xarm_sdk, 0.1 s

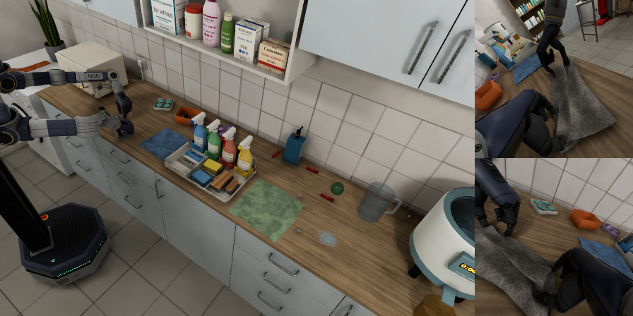R 562 1 20, -2 24 -97, 99 11 1, 29, tips 16 14 124, 15 74 126, 6 43 74, -10 40 66, -22 39 59. L 594 189 21, -13 -4 -99, -21 98 -1, 30, tips 15 -13 123, 15 -73 125, 6 -43 74, -10 -40 66, -22 -39 60. Base. Camera 334 -1471 1197, 41 58 -70, 85 -52 7
right.set_servo_cartesian([561.6, 0.8, 20.2, 179.4, -14.0, 96.2])
right.set_gripper_position(259)
right.move_thumb(16.1, 14.1, 123.9)
right.move_index(15.3, 73.6, 125.5)
right.move_middle(6.0, 43.3, 73.7)
right.move_ring(-10.0, 39.9, 65.9)
right.move_little(-21.6, 38.8, 59.1)
left.set_servo_cartesian([593.9, 188.6, 20.8, -179.4, -7.9, -167.7])
left.set_gripper_position(269)
left.move_thumb(14.6, -12.8, 123.1)
left.move_index(14.7, -73.1, 125.0)
left.move_middle(6.1, -43.3, 74.3)
left.move_ring(-9.9, -40.3, 66.0)
left.move_little(-21.5, -39.4, 59.5)
base.move(0.0, 0.0, 0.0)

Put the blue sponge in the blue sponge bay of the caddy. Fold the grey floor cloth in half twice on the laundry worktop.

right.set_servo_cartesian([563.5, 1.1, 20.6, 179.3, -14.0, 96.2])
right.set_gripper_position(238)
right.move_thumb(14.1, 16.8, 123.9)
right.move_index(15.2, 72.9, 125.4)
right.move_middle(6.0, 43.5, 74.1)
right.move_ring(-10.1, 39.9, 66.0)
right.move_little(-21.1, 39.6, 58.8)
left.set_servo_cartesian([593.4, 190.2, 19.9, -179.4, -7.9, -167.7])
left.set_gripper_position(239)
left.move_thumb(14.6, -16.5, 124.1)
left.move_index(14.6, -72.8, 125.0)
left.move_middle(6.3, -43.3, 73.7)
left.move_ring(-10.0, -40.4, 66.2)
left.move_little(-21.1, -39.5, 58.9)
base.move(0.0, -0.1, 0.0)
